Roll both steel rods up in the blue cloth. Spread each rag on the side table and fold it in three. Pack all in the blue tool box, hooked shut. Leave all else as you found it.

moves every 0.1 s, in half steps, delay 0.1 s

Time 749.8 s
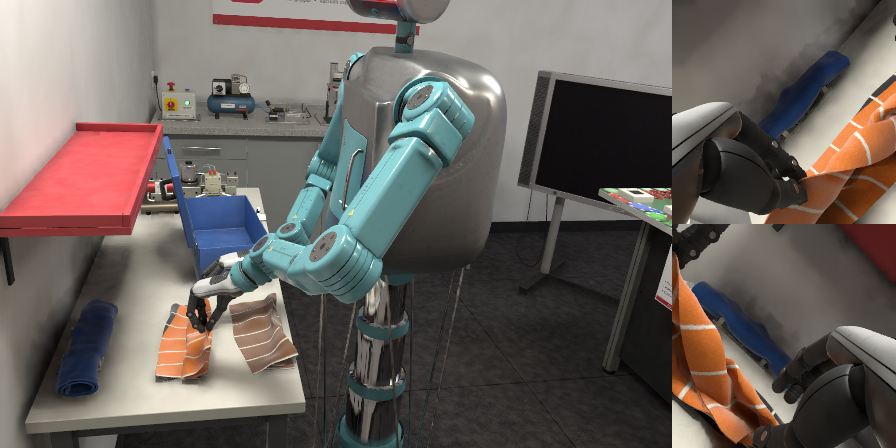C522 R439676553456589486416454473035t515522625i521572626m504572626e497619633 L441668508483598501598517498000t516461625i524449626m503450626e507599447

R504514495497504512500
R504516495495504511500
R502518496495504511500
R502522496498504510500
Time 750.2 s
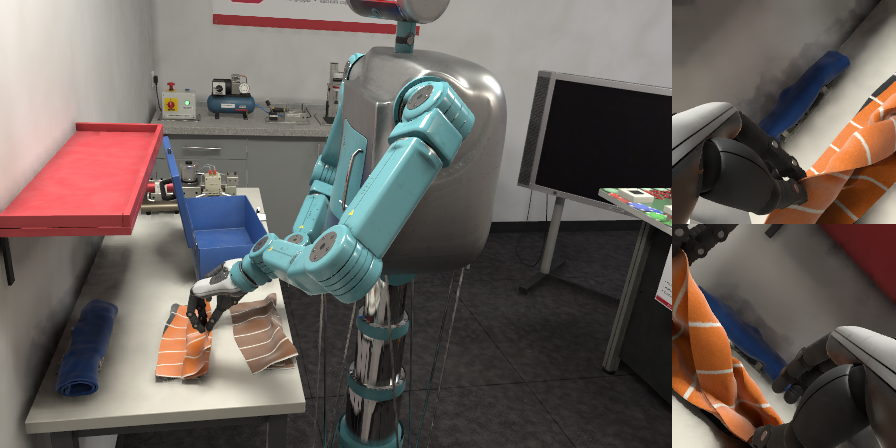C522 R440679552448584486419446477035t515522625i521572626m504572626e500621630 L441668508483598501598517498000t516461625i524449626m503450626e507599447

R499524497499504508500
R497526497499504508500
R495526498499504508500
R490518493498504505500
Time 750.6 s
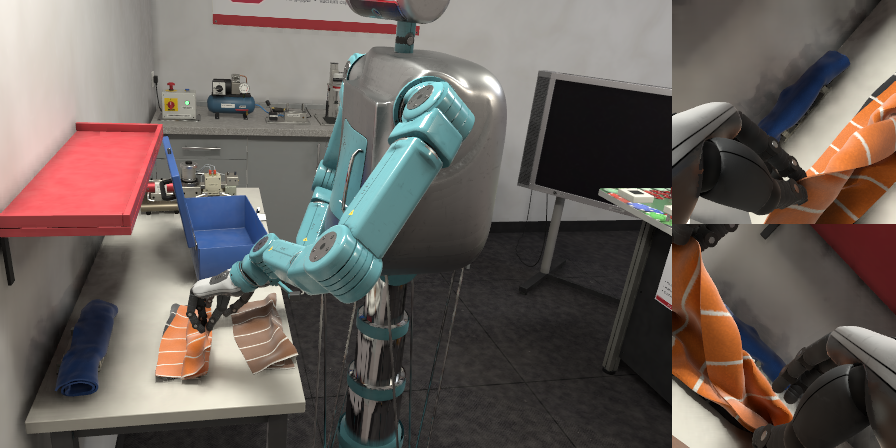C522 R439683551442580486422440480035t515522625i521572626m504572626e502623624 L441668508483598501598517498000t516461625i524449626m503450626e507599447

R482506492499502502500
R475498491
R475496491
R482492492
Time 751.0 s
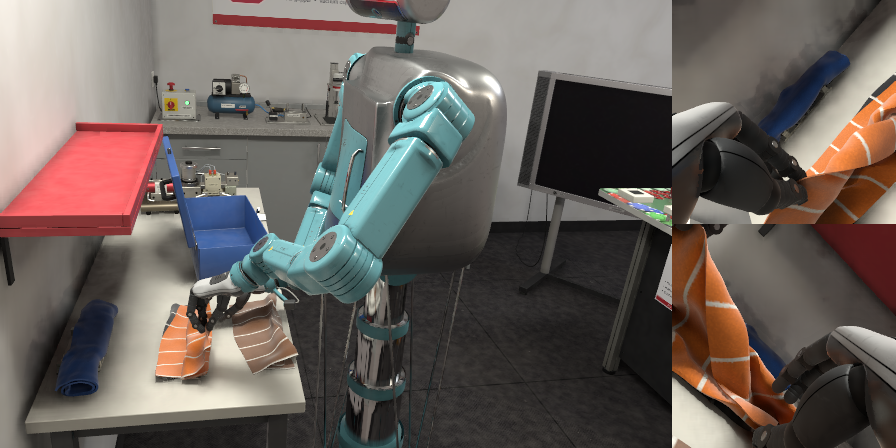C522 R436685549440579486424438482035t515522625i521572626m504572626e500623620 L441668508483598501598517498000t516461625i524449626m503450626e507599447

R487488494
R493488497
R496492500
R498496499
